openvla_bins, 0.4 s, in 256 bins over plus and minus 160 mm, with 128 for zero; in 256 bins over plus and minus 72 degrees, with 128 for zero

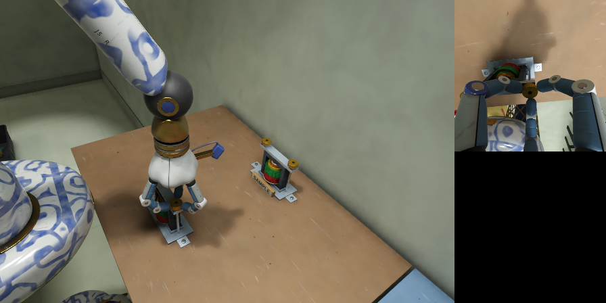R -105 110 607, -6 78 62, -4 62 -78, 28, tips 0 -23 132, 20 8 132, -17 12 132. Base. Camera 1430, 6 -77 -64

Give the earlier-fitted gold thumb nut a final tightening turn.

129 120 122 128 125 126 63 128 128 128 128 130 128 127 128 128 128 128 128
